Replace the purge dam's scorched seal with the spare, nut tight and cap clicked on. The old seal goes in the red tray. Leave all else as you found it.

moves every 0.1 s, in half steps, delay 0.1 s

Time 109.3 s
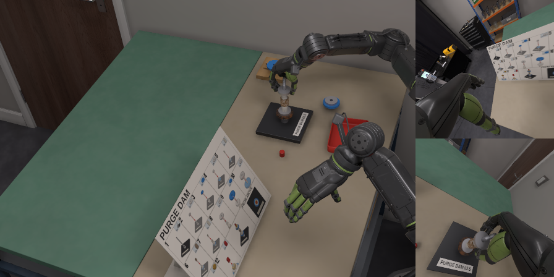C545 R532819628500600500416500554038t515518624i524572625m506571625r490540565l479539559e622794642 L535769466500600500598500522096t515512623i521394624m504394625r487393622l472396602e600759418

Rr500500497
R503494499i499493499m500494499r500500497l501501498
R503484499r500500497l500500498
R503470499r500500497l500500498
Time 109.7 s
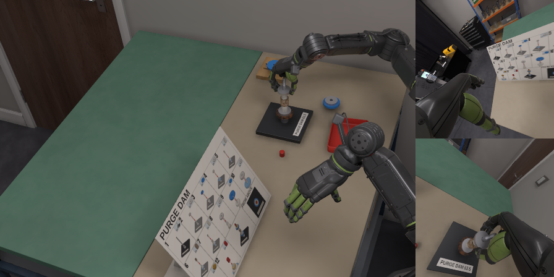C545 R532819628500600500416500554037t515519624i524571625m506571625r490540562l479540556e622793642 L535769466500600500598500522096t515512623i521394624m504394625r487393622l472396602e600759418

R503448497t501512498m500495498r500500497l500500498
R503428497
R502424492r500501497l500501498
R500430485
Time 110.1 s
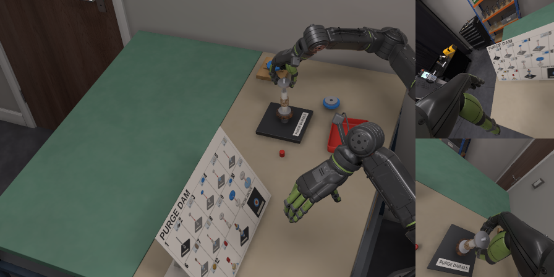C545 R532805628500600500416500554037t515519624i523571625m506571625r490540558l479540553e618790641 L535769466500600500598500522096t515512623i521394624m504394625r487393622l472396602e600759418

R497452463
R493476441r500501499l500501498
R491508428
R492536424
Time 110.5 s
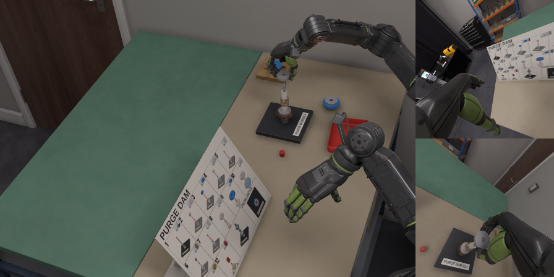C545 R531800617500600500416500554037t515519624i523571625m506571625r490542556l478542551e612786639 L535769466500600500598500522096t515512623i521394624m504394625r487393622l472396602e600759418

R494564433r499502499
R494582444
R495590448
R495590448
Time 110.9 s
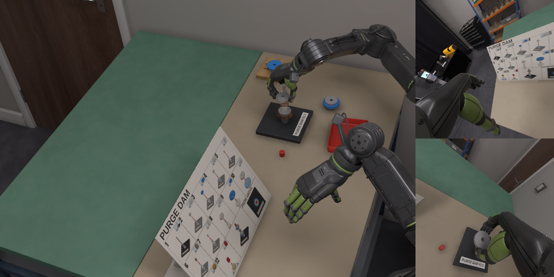C545 R529815606500600501416500554037t515519624i523571625m506571625r490543556l478542551e609787638 L535769466500600500598500522096t515512623i521394624m504394625r487393622l472396602e600759419

R495590450e481498492
R496592451e476494488
R495590455
R497590463
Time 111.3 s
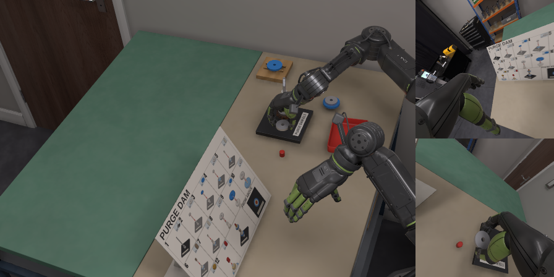C545 R528838594500600500416500554037t515519624i523571625m506571625r490543556l478542551e604786636 L535770466500600500598500522096t515512623i521394624m504394625r487393622l472396602e600760419

R500578479
R502560492
R503536499
R504518499
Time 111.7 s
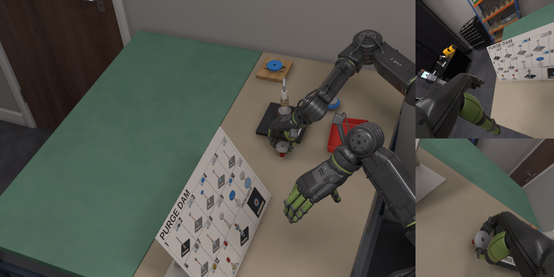C545 R527852591500600500416500554037t515519624i523571625m506571625r490543556l478542551e600788634 L535769466500600500598500522096t515512623i521394624m504394625r487393622l472396602e600759419

R503506499
hold
hold
hold
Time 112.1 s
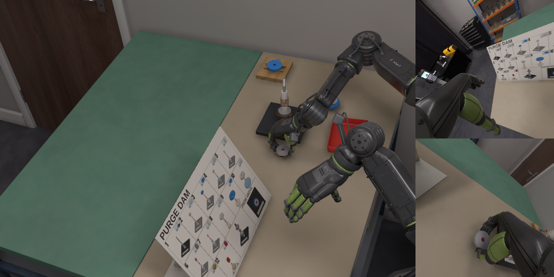C545 R528853591500600500416500554037t515519624i523571625m506571625r490543556l478542551e600789634 L535769466500600500598500522096t515512623i521394624m504394625r487393622l472396602e600759419

R503494499
R501492498
R499492497
R497496497
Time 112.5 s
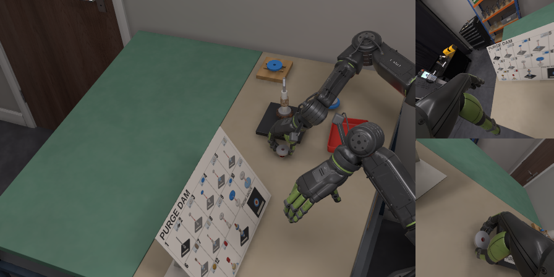C545 R527853591500600500416500554037t515519624i523571625m506571625r490543556l478542551e600788634 L535769466500600500598500522096t515512623i521394624m504394625r487393622l472396602e600759419

hold
R501502498
hold
R503500499
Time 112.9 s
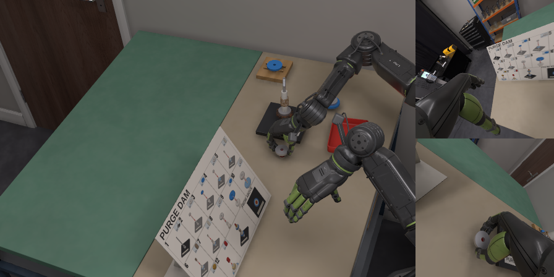C545 R527853591500600500416500554037t515519624i523571625m506571625r490543556l478542551e599788634 L535769466500600500598500522096t515512623i521394624m504394625r487393622l472396602e600759419

hold
hold
hold
Rt500506499i500497499m500498499
Rt500499500i500499500m500499500
